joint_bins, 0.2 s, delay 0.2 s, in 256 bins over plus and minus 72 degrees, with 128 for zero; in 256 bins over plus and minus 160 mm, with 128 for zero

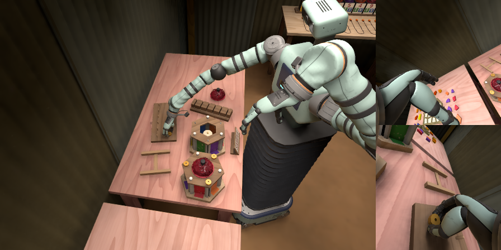R joints 58 29 -74 32 121 -36 -34, 613 -214 891, 0 0 -100, 80 60 0, 20, tips 13 23 104, 20 55 106, 5 55 105. L joints 119 86 -68 86 141 -123 72, 422 343 1529, 0 0 -100, -100 0 0, 81, tips 13 10 103, 18 -89 104, 3 -90 105. Torso joints 410. Base. Camera 685 683 1987, -13 -64 -76, -97 24 -3

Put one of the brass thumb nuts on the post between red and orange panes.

131 136 123 141 127 128 136 16 128 128 128 128 128 128 128 128 128 128 128 128 128 128 128 128 255 128 128 128 128 128 128 128 128 128 128 128 128 128
